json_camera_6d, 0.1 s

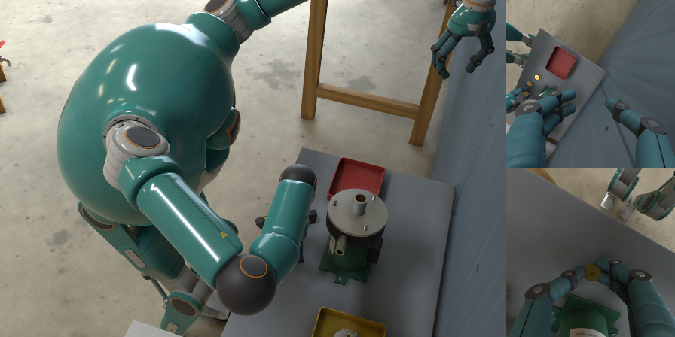R 88 188 1300, 0 69 72, -18 -71 68, 13, tips 0 -15 144, 12 14 146, -12 15 146. L 423 -209 1195, 0 68 73, 98 -12 12, 41, tips 0 30 145, 12 -29 146, -12 -29 146. Base. Camera 1098, 1 -69 -73
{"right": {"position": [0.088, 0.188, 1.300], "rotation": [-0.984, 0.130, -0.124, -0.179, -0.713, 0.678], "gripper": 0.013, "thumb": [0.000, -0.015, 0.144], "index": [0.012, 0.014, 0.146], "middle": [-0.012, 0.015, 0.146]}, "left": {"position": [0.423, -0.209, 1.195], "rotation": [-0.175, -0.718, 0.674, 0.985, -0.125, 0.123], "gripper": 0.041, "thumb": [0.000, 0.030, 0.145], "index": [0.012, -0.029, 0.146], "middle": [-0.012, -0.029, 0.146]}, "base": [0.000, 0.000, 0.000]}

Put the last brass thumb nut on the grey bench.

{"right": {"position": [0.089, 0.190, 1.301], "rotation": [-0.984, 0.130, -0.123, -0.179, -0.713, 0.678], "gripper": 0.000, "thumb": [0.000, 0.004, 0.135], "index": [0.012, -0.002, 0.139], "middle": [-0.012, -0.001, 0.139]}, "left": {"position": [0.423, -0.209, 1.195], "rotation": [-0.175, -0.718, 0.674, 0.985, -0.125, 0.123], "gripper": 0.042, "thumb": [0.000, 0.030, 0.145], "index": [0.012, -0.029, 0.146], "middle": [-0.012, -0.029, 0.146]}, "base": [0.000, 0.000, 0.000]}
